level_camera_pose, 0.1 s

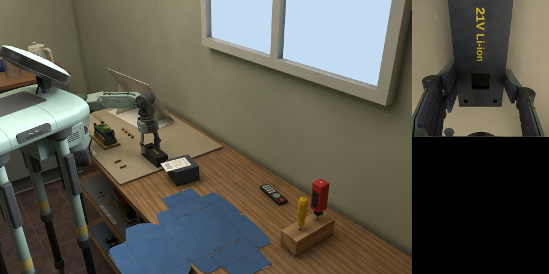R -294 921 1710, 0 100 0, -82 0 -57, 59. Base. Camera 980, -1 45 89, 100 3 0
R427730678500600500418500443059 B500500500

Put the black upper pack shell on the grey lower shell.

R426727678500600500419500441050
